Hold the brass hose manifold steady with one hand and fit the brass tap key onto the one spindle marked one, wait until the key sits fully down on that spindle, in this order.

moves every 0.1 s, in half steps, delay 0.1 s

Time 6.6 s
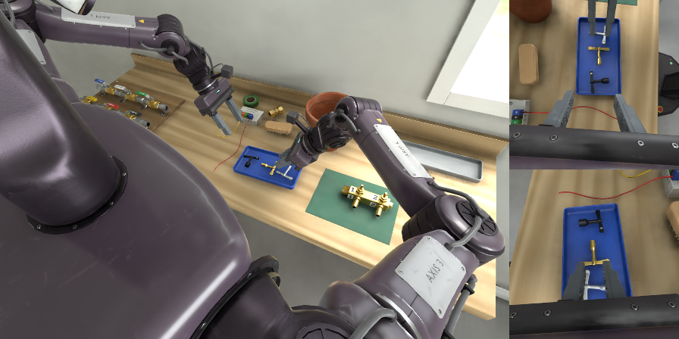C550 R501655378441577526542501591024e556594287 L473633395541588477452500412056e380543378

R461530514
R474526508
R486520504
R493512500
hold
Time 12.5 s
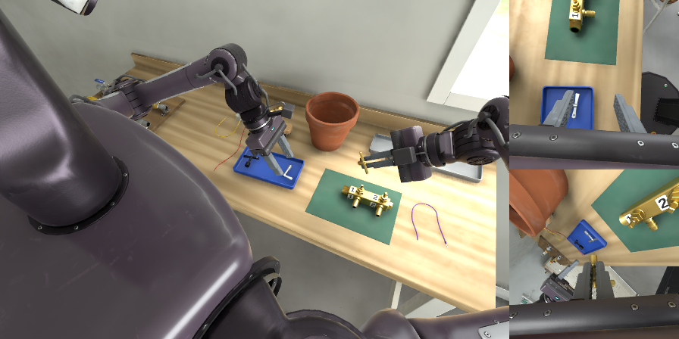C550 R554629350430561536509559419005e576575253 L510639360541588477452500412056e415597387

R537502477477526512500 L559494491
R537504477477526512500e503490495 L559496491
R537504477478524513500e501490498 L559498491
R536504479478524513500e500490500 L558500492e557476501
R536506479477526512500e500488500 L558502492e552460507
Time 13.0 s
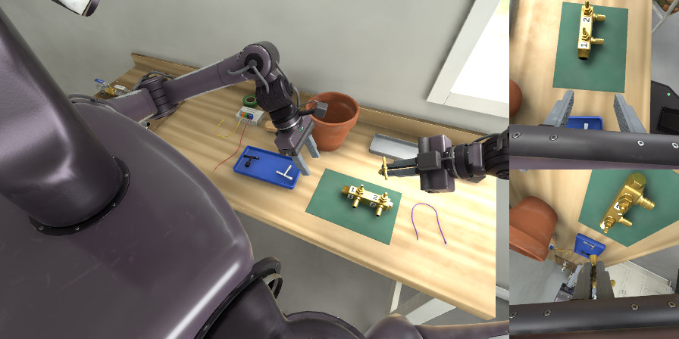C550 R566630344432561540482539410005e576573249 L527638358541588477452499412056e431595386

R536506479477526512500e502492501 L555506493e549458503
R533506480478526513500e500496504 L551512493e546466501
R529506482477526515500e500492504 L545516494501500498500e542476495
R524506484476526514500e500494504 L533518496e533490491
R517504487477524512500 L521520496
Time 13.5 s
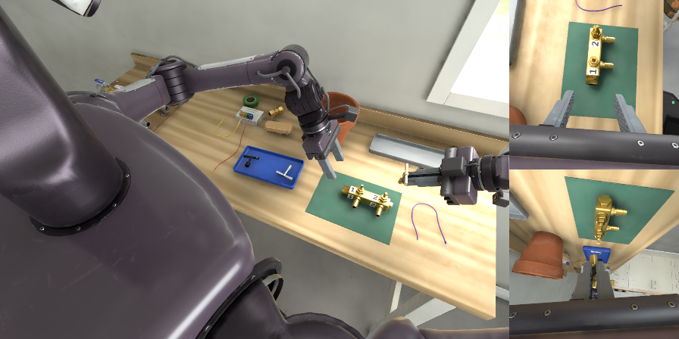C550 R576633339434562543456515412005e577571247 L542642356541588478452500412056e442587386

R510500492483520509500 L509518496
R503500495487516506500 L502512497
R499500497492508505500 L499506497
hold
hold
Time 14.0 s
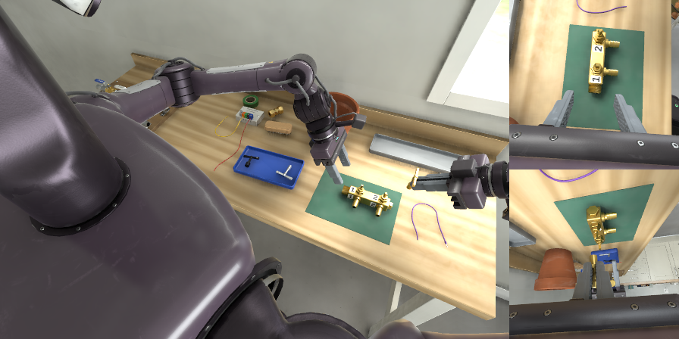C550 R579634337436563545443500418005e576572247 L545645356541588478452500412056e444588385

L497498501
hold
hold
R494498499
R492498502 L495498501
R492496502
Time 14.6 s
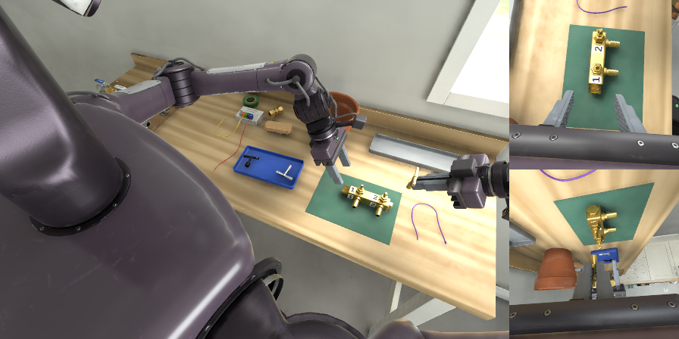C550 R578634337436563545443500418005e577572247 L545645356541588478452500412056e444588385

hold
hold
L498500499
L503514495
L511530490
L518546485
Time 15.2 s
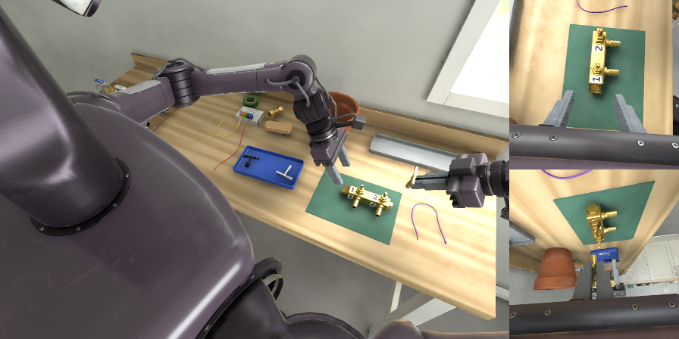C550 R578633338436563544443500418005e576572247 L546648355541588478452500412056e445590385

L522556483
L518550485
L511538490
L504524493
L499516497
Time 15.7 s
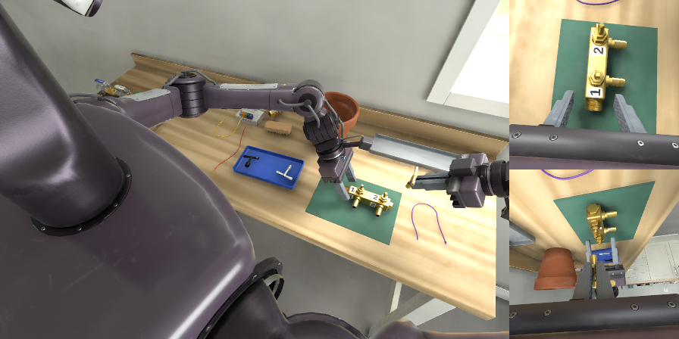C550 R578633338436563544443500418005e577572247 L551661352541588477452500412056e449595381

L500506500500500500500
hold
hold
hold
L497498498500500500460
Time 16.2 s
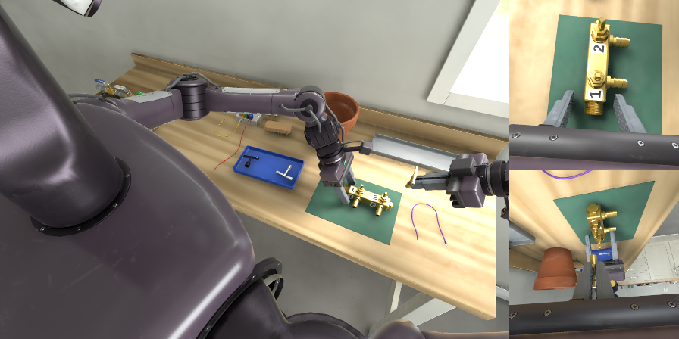C550 R578633338436563544443500418005e576572247 L551662351541588477452500412056e450595380

L497498498500500500460
L497498501500500500460
L497498501
L498498499500500500460
L498498499500500500467
hold
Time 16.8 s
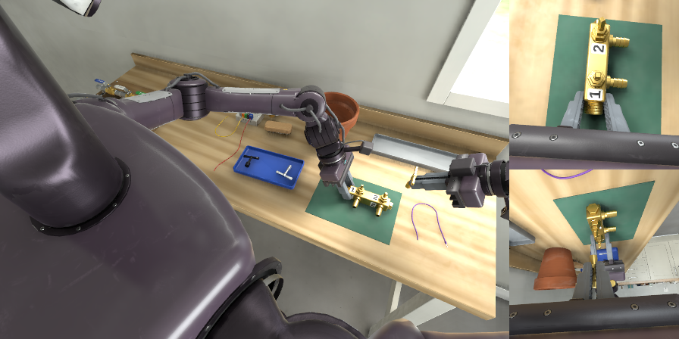C550 R578633338436563544443500418005e577572247 L551662352541589477452500412028e450595380

hold
R496500500
R485500505
R471502511e500502500
R448508521498500499500
R431514531
R429520535
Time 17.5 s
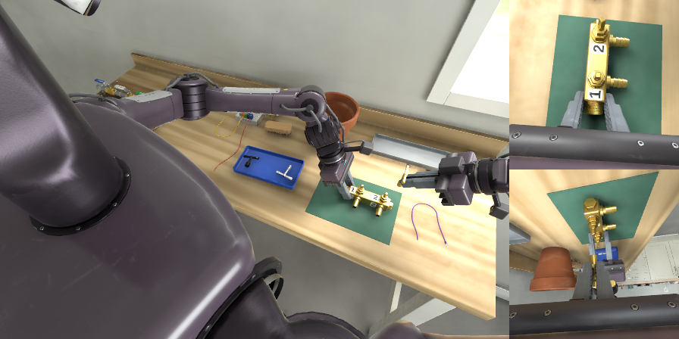C550 R570635341436563544443500418005e576574245 L551662351541589477452500412028e450595380

R438522531
R452526523
R466528515
R483522506
R492514502500498500500
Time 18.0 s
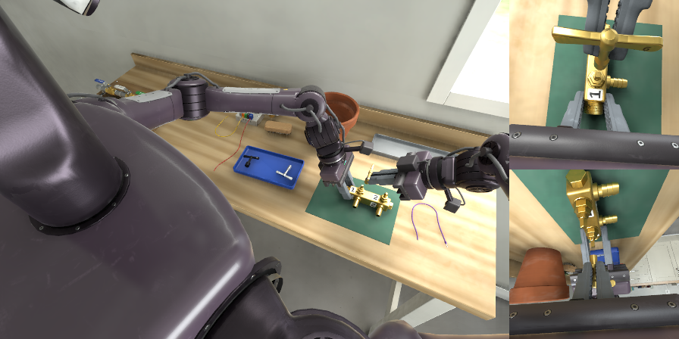C550 R557642348436563544443499418005e575580247 L551662352541589477452500412028e450595380

hold
hold
R497498498
hold
hold
R496500500498502499500
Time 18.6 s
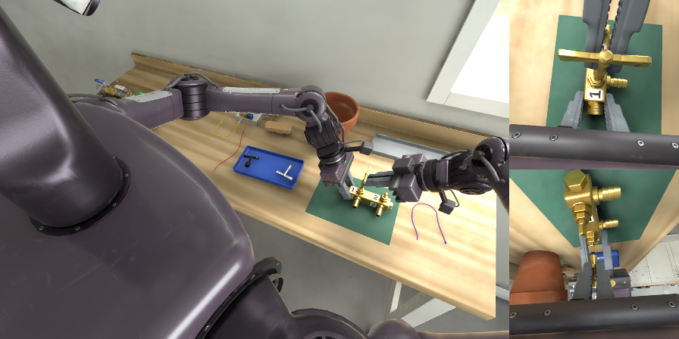C550 R557644348436563543444500417005e575580248 L551662352541589477452500412028e450595380

hold
R498502499
R498502499
R496502500
R496502500
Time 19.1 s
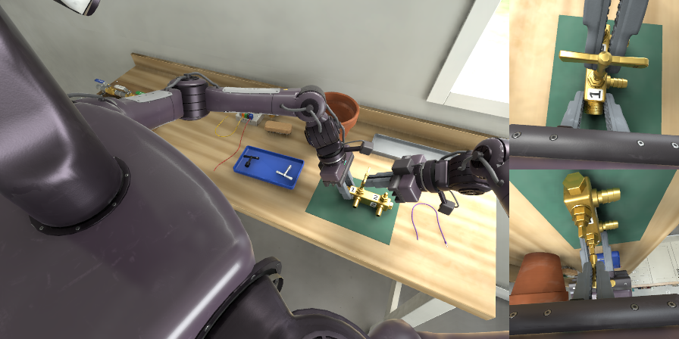C550 R557645348436564543443499418005e575581248 L551662352541589478452500412028e450595380

R496504500
R498504499
R497504498
R497506498
R497506498 L496498500
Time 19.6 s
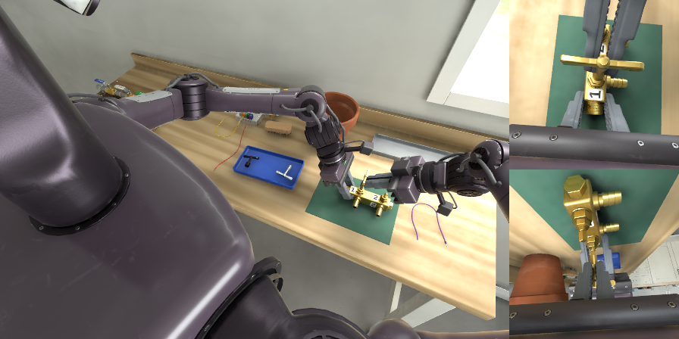C550 R557646348436563544443499418005e575581248 L551662351541589478452500412028e450595380

R497506498
R497506498
hold
R498504499
R498504499
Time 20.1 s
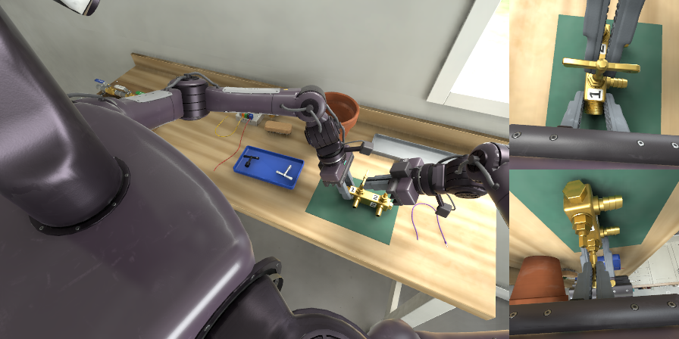C550 R557647348436563543443499418005e575582248 L551662351541589478452500412028e450595380

R498504499
R498506499
hold
hold
hold
R497498501500500500500
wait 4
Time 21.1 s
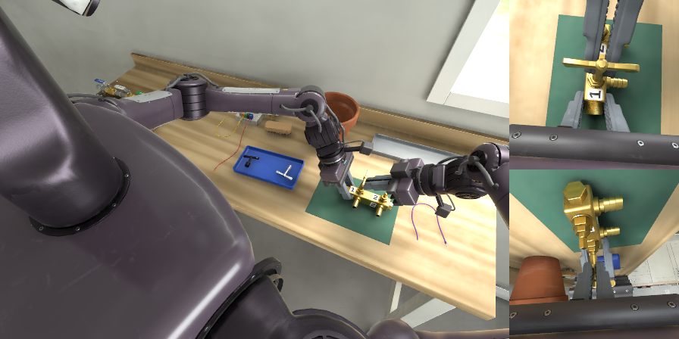C550 R557647348435563543443499418005e575582249 L551662351541589478452500412028e450595380

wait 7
R496498500500500500521
hold
hold
hold
hold
hold
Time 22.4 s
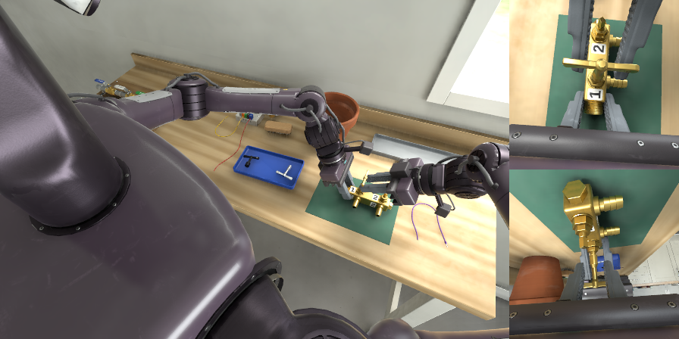C550 R557647348435563543443499418026e575582249 L551662351541589478452500412028e450595380

R498498499
hold
R498498499
R507496492499500497500
R519492483
R528480477499502497500
R530468476 L498498499500500500528
R531454474500500500500
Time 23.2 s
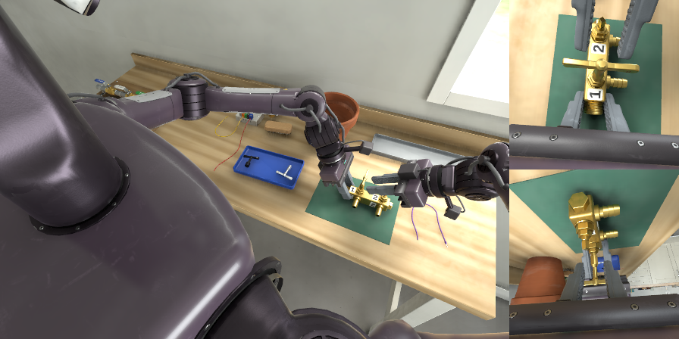C550 R562644345437564544443499418026e576579245 L551662352541589478452500412028e450595380

R533446475
R533440475
R530438476 L496496500
R523448481 L492486502
R514462488e503472506 L490470506
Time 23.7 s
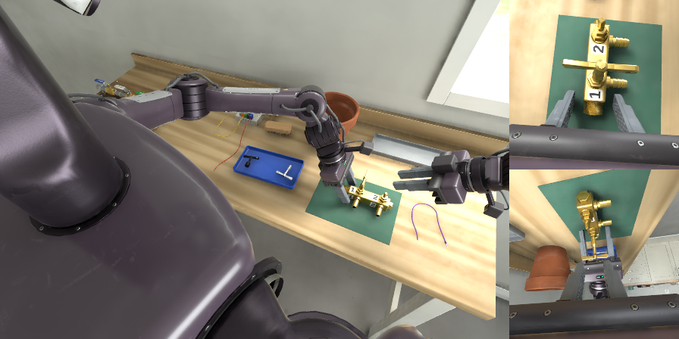C550 R572629338437564544443499418026e577571242 L551662351540589477452500412056e449594381

R504480493 L484456507
L478448510
L473440514
L470434515
L466436515500500500500
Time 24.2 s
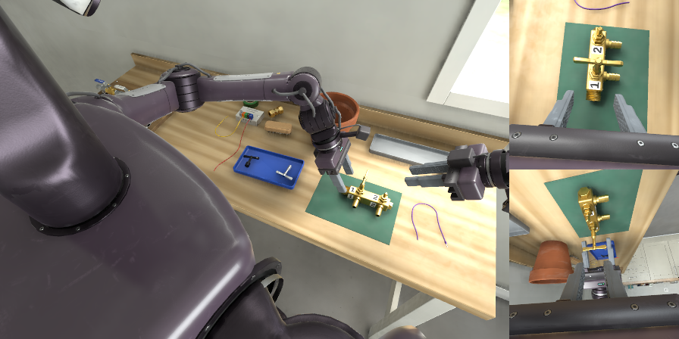C550 R574626337437564544443499418026e577569242 L546648354541589478452500412056e445588385

L464438518e475468518
L470452515e478462517
L480468511e486468512
L488486505e495488504
hold
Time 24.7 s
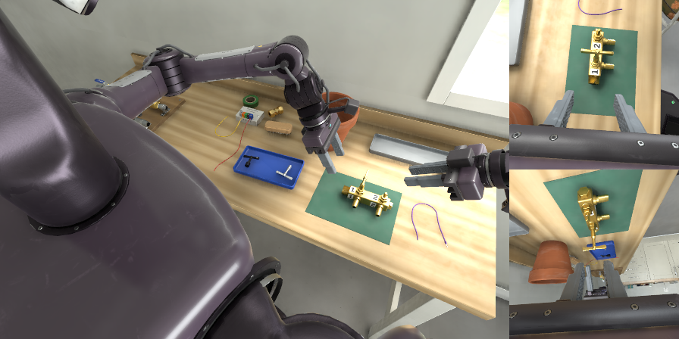C550 R573626337437564544443499418026e577569242 L539636358541588478452500412056e439581389

L497500498
hold
hold
hold
hold
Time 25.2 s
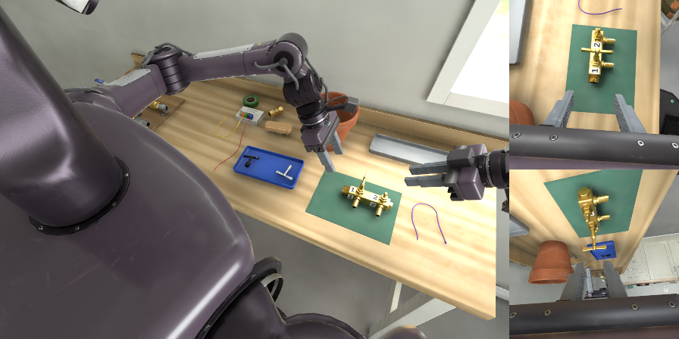C550 R574626337437564544443499418026e577569242 L539636358541589478452500412056e439581389

hold
hold
hold
hold
hold
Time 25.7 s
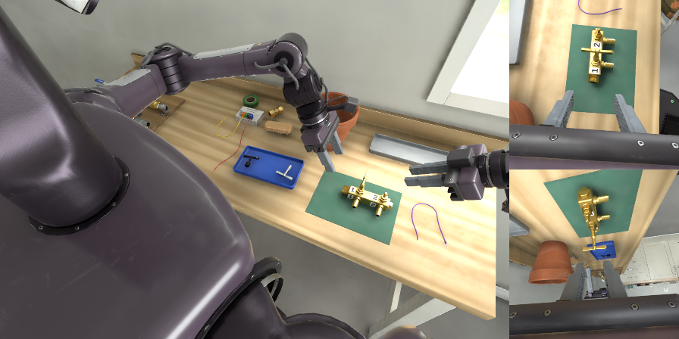C550 R574626337437564544443499418026e577569242 L539636358541589478452500412056e439581389

hold
hold
hold
hold
hold
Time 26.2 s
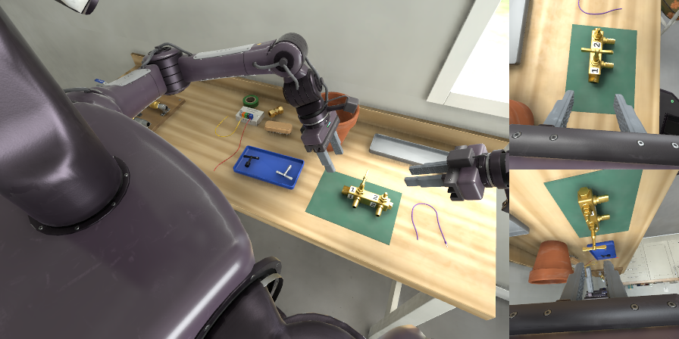C550 R574626337437564544443499418026e577569242 L539636358541589478452500412056e439581389

done
